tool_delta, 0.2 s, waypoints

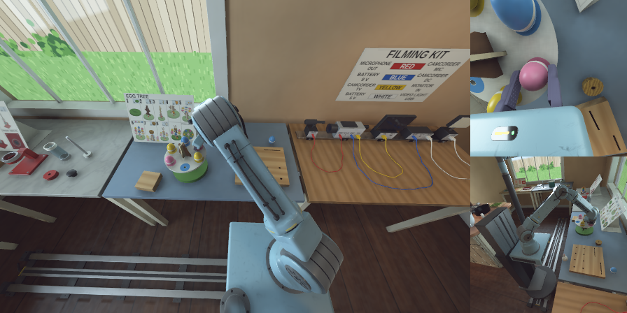R -189 626 574, -43 89 16, 37 1 93, 43. Base. Head 2 53. Camera 776, 0 80 61, 100 0 0

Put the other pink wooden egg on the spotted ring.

R500500500500500500509 B500500500 E496500
